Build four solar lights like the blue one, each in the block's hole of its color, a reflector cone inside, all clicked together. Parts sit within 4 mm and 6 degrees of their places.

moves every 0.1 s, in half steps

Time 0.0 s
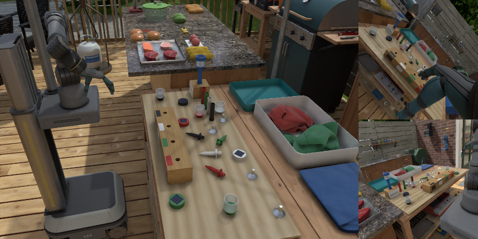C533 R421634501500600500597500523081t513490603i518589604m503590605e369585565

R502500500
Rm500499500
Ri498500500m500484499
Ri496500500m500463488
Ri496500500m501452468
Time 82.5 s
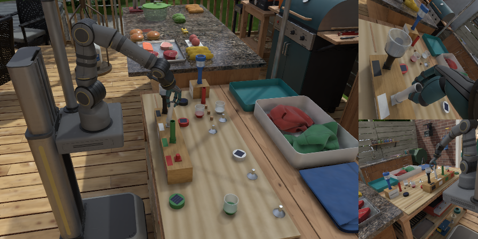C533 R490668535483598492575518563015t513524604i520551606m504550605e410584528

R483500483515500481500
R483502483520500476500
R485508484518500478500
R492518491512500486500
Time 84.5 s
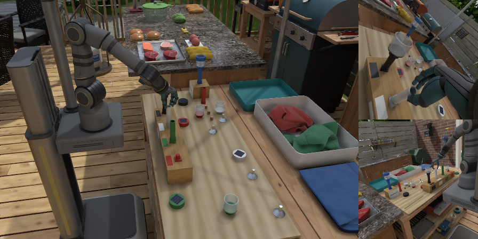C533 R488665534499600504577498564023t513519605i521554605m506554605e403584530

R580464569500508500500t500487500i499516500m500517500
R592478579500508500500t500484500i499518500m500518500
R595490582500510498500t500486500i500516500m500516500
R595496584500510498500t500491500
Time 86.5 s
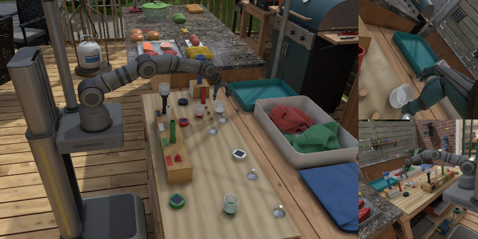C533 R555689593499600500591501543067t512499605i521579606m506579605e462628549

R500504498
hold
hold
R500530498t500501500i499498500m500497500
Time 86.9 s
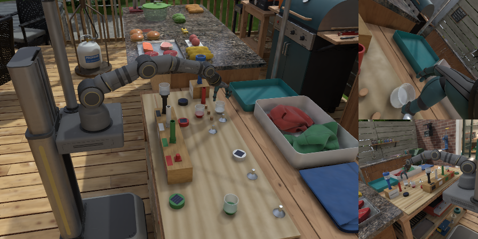C533 R555691593500600500591500542067t512499605i521579606m506579605e462628549

R499556496500498498500t500504500i499496500m500495500
R497564496
R500544498i500496500m500495500
R500522498t500503500i500496500m500495500
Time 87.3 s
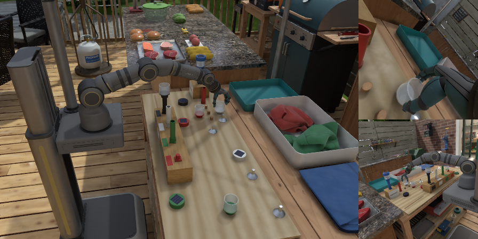C533 R555701593500600500590500543058t513503605i520575605m506573605e463631549

R500508498t500503500i500496500m500495500
Rt500503500i500496500m500495500
Rt500503500i500496500m500495500
Rt500503500i500496500m500495500
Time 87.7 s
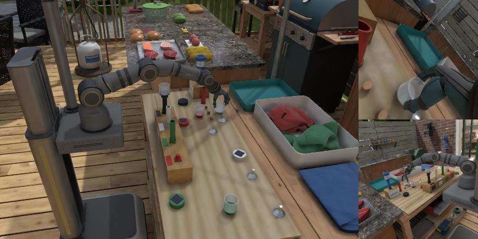C533 R555702593500600500590500543050t513506605i520570605m506568605e463632549

Rt500503500i500495500m500495500
Rt500499500i500495500m500501500
Ri500495500m500501500
Rt500506500i500497500m500496499
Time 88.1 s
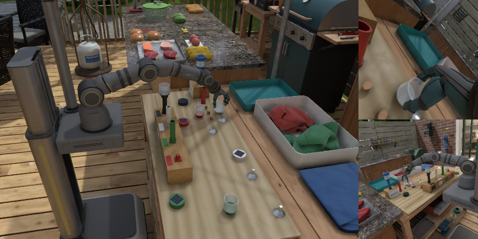C533 R555701593500600500590500543050t513505605i520566606m506567605e463632549

R500494498t501523497i499491498m499489497
R500472498t503537492i499485497m499483495
R497444496t503539490i499482496m499482495
R490410492t503539489i498480495m500480494
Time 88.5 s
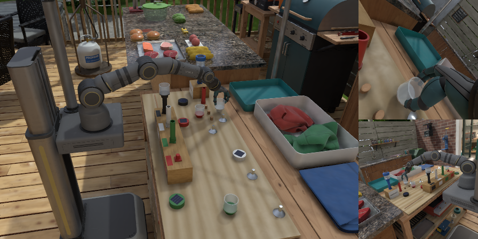C533 R555696592501600500590500543044t513508605i520565605m505565605e463629549

R483388483
R468376471i498480495
R456378461
R444386449
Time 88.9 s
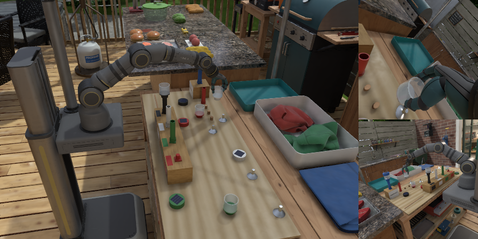C533 R549675587501600500590499543044t512508605i521565605m506565605e456614545

R434396441
R424408433
R417418428
R412430423
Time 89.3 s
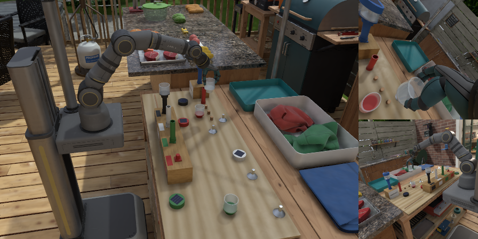C533 R536658576501600500590499543044t512508605i521565605m506565605e442597537

R410438419t504539488i497480495
R407446416
R405452414
R402460412
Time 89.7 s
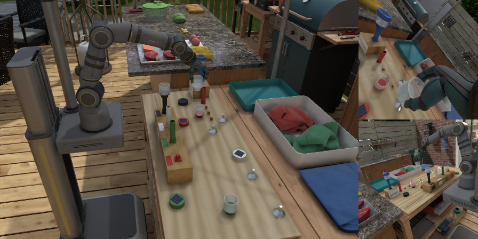C533 R519649561501600500590499543044t513509605i520565605m506565605e424587530

R402466410
R400474411
R400478411
R400486411
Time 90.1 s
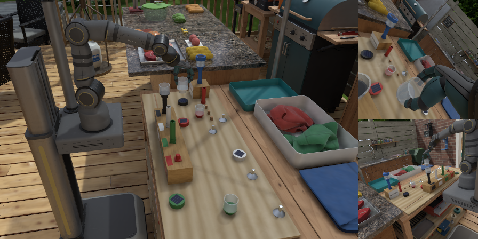C533 R503644547501600500590499543044t513509605i520565605m506565605e403584529

R404494412
R424510429
R446522449
R473522473
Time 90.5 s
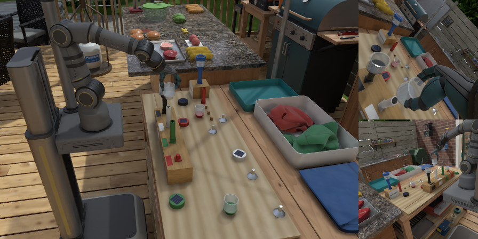C533 R488646533501600500590499543044t513509605i520565605m506565605e389585529

hold
hold
hold
hold
R509512502495500507500
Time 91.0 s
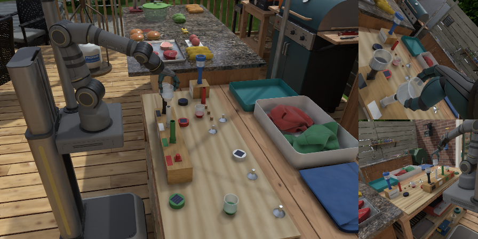C533 R487647533501600500590499543044t513509605i520565605m506565605e388586529

R515526505490502514500
R521536506487502519500
R521538506487502519500
R518534507489500518500
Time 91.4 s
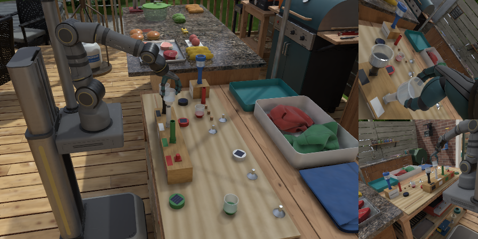C533 R489652533491599493590511542044t513509605i520565605m506565605e396584530

R513526506491500518500
R504516501494500513500
R497508496
R491502496
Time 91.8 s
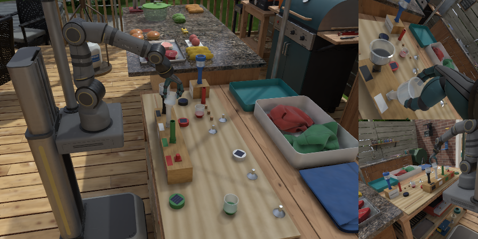C533 R490656534483598489589520541044t513509605i520565605m506565605e401584529

R489500494502500498500
R488500492506500489500
R486502492510500478500
R488504492513500471500
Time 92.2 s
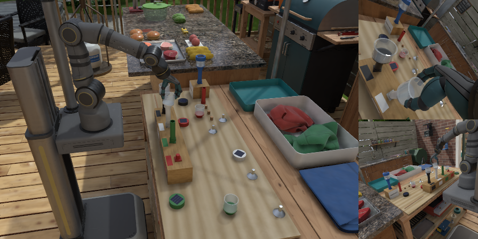C533 R488656533488599492590514542044t513509605i520565605m506565605e397584529

R491508496513500473500
R495512497509500482500
R500516498
R502520500
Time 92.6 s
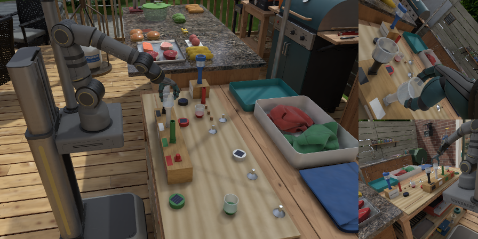C533 R487658532501600498591500542044t513509605i520565605m506565605e391585529

R502524500t505539488m499480493
R502524500
R500528500
R502528500t503539489
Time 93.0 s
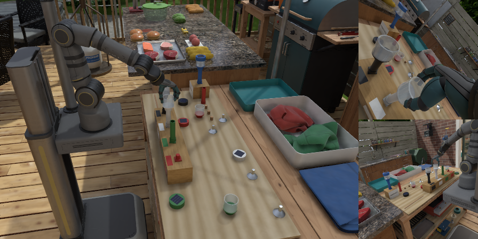C533 R487660532502600498591499542044t513508604i520565605m506564604e392585528

hold
R500524500
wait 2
R500510500t501521497i499490499m499490498
R500498500t501500500i500499500m500499500
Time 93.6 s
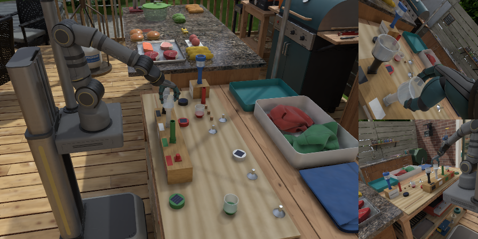C533 R488660532502600498591499542044t513507604i520564605m506563604e392585528

R500494500t500499500i500501500m500501500
R500488500t500499500i500502500m500502500
R500468502t500499500i500502500m500502500
R506446509t500499500i500503500m500503500
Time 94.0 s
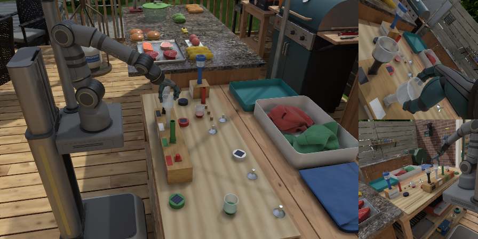C533 R487659533501600498591500542049t513504604i520566605m506565604e391585529

R524442540t500495499i500508500m500508500
R544452575t500494500i500511501m500511501
R560470605t500496500i500509500
R566482616t499499501m500506501
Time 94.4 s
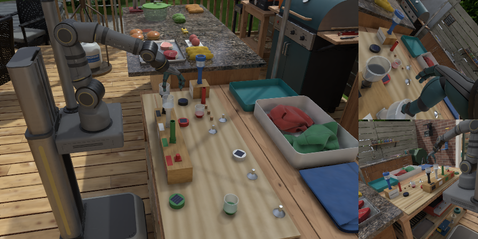C533 R493649543501600498591500542065t513499604i520577606m506575605e394585530

R567492620502500500500
R567500620t500502500
R567506620
R567510620
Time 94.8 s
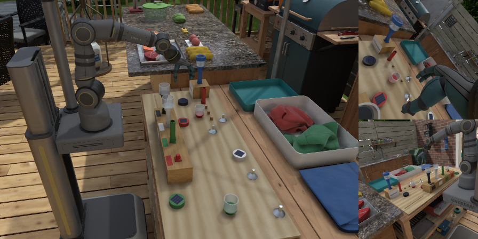C533 R504648562500600498591501542065t513500605i520578605m506578606e409584531

R567516620
R567520618502500500500
R566528616
R566534614
